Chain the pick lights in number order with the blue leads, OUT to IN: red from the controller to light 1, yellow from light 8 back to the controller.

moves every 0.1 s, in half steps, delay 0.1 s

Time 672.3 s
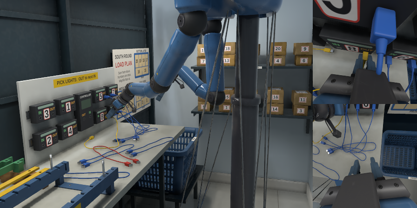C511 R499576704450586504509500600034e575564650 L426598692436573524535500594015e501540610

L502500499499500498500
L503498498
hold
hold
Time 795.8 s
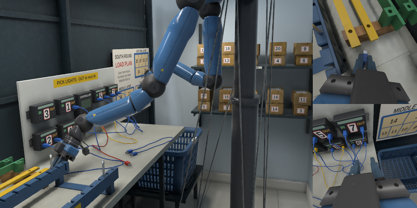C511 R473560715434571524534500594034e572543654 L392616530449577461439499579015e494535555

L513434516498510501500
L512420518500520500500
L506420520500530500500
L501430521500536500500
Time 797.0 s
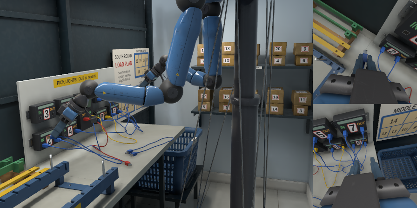C511 R473560715434571524534500594034e572543654 L393578547435576501502500600015e510541554

L494456547500536500500
L486458548500534500500
L476462547502530499500
L472476535502520499500
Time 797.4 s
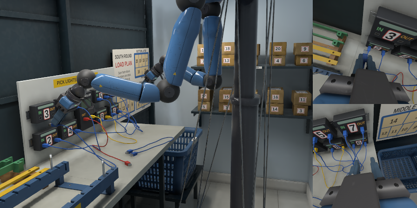C511 R473560715434571524534500594034e572543654 L392569556437576516525500597015e507540554

L474488522500510500500
L480496510
L487498506
hold
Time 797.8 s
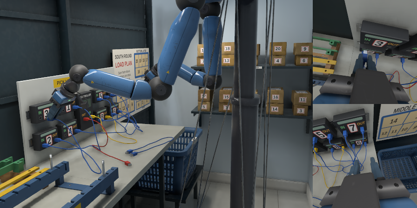C511 R473560715434571524534500594034e572543654 L386566562440577522535500594015e500538554

hold
hold
hold
hold
L493498500
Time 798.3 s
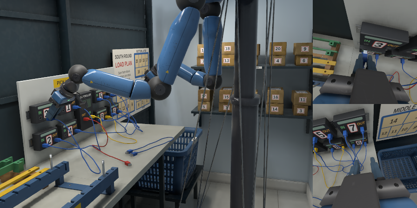C511 R473560715434571524534500594034e572543654 L386566562440576522535500594015e499537554

L485498503499500498500
L482498505
L482498505
L483498504
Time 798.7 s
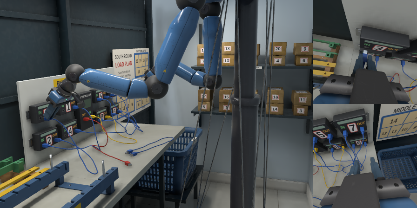C511 R473560715434571524534500594034e572543654 L383566563440577522535500594015e496536554

L486498504
L486500504
L481500508
L470502510501500504500
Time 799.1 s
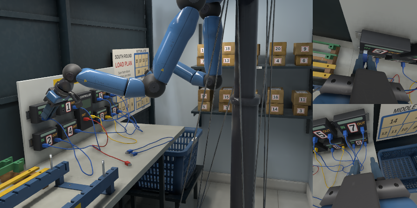C511 R474559714433571524534500594034e572543654 L380566563441578522534500594015e493535554

L461502513503500508500
L461502513
hold
hold
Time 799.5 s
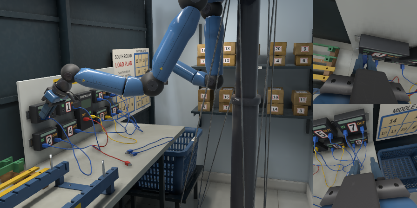C511 R475559714433571524534500594034e573543654 L377565565440576522535500594015e491534555

hold
hold
L494502502500500500500
R496502501 L499500498498500497510
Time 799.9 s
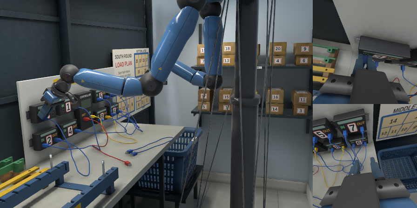C511 R474560715434571524534500594034e572543654 L377566565439576522535500594015e490534555

L500500500498500497507
L500500500
hold
hold
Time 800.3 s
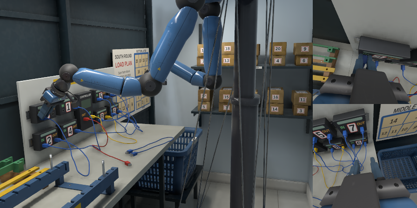C511 R473560715434571524534500594034e572543654 L377565565440577522535500594018e490534555

hold
L502500499
L508498497
L512498497
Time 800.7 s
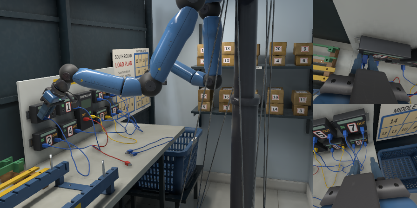C511 R473560715434571524534500594034e572543654 L377566565441577522534500594022e491534555

hold
L504500499
L502500499500500500478
hold
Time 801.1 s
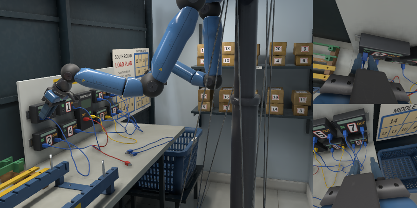C511 R474560715434571524534500594034e572543654 L378565564441577522534500594022e492534555

hold
hold
hold
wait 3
L488502503502500503500
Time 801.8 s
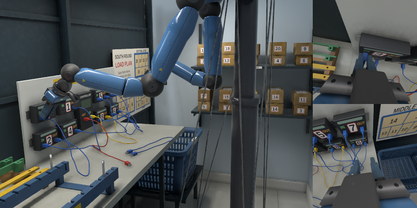C511 R473560715434571524534500594034e572543654 L378565564441578522534500594015e492534555

L478504507503500505500
L477502505
hold
hold
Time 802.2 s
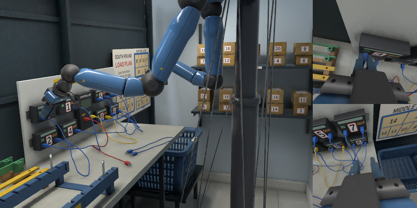C511 R475559714433571524534500594034e573543654 L378566564440577523535499594015e491534554

L482502505501494504500
L483502506499490503500
L483500504499496498500
L483500504498506497500
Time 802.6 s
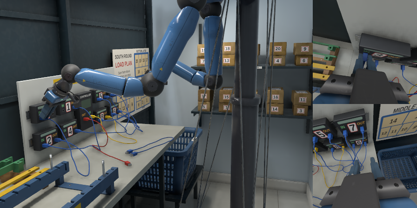C511 R474560715433571524534500594034e572543654 L378566565440577520531500595015e491534555

L483502504501512502500
L482502502504512509500
L482502502502508511500
L482502502500502507500
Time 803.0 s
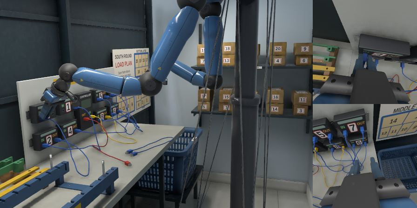C511 R474560715433571524534500594034e572543654 L378566565442577525538499592015e490533554

L483504504501496509500
L483504504503490512500
L484504505501486504500
L484502505498488497500
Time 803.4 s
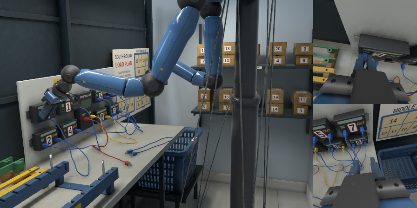C511 R474560715433571524534500594034e572543654 L378566565438575524536500593015e492534554

L484502505501498497500
L482502505501506502500
hold
L483502504501502504500
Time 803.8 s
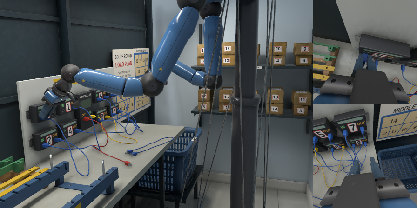C511 R474560714434571524534500594034e572543654 L378566565440577522534500594015e491534555

hold
hold
L493500500500500500500
L501498497499500498500
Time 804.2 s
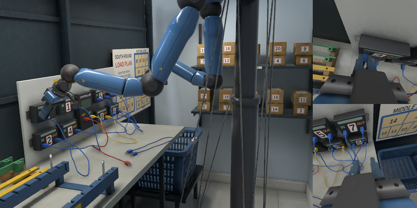C511 R474560715434571524534500594034e572543654 L378566565440577522534500594015e491534555

L503498498499500498500
hold
hold
hold
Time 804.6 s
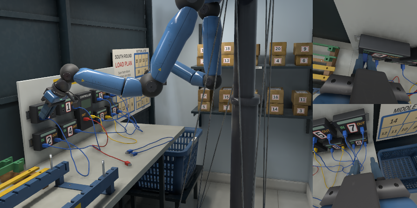C511 R473560715434571524534500594034e572543654 L378566565441577522534500594015e491534555

L502498499500500500511
hold
hold
hold
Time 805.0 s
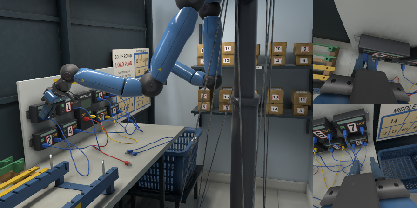C511 R473560715434571524534500594034e572543654 L378566565441577522534500594015e491534555

hold
hold
L504496499500500500508
L522480497500498500500
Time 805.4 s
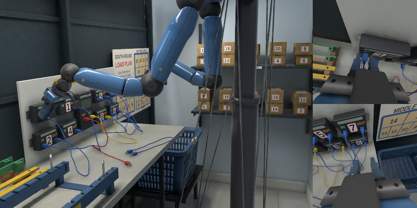C511 R473560715434571524534500594034e572543654 L378565564441577522534500594034e492534555

L546466497500494500500
L566490510500486500500
L578522525500476500500
L581542533500472500500
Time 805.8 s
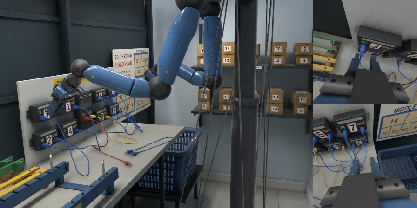C511 R473560715434571524534500594034e572543654 L392564566439577515524500597034e505539556

L579546537500472500500
L576548536500470500500
L576548536500470500500
L578548535500470500500
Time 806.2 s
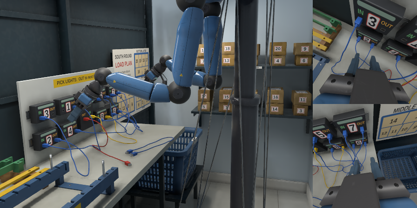C511 R473560715434571524534500594034e572543654 L409574575437577501501500600034e523543558

L579546534500470500500
L579546534501470502500
L579546537501470502500
L579548537500470500500
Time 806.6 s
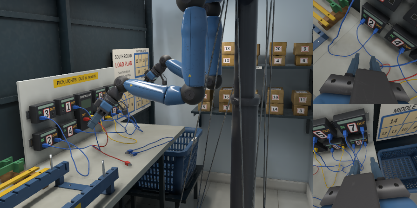C511 R473560715434571524534500594034e572543654 L425583581437577488481500598034e533543556

L578548535502470499500
L579548534502470499500
L581546536500470500500
L581546536500470500500
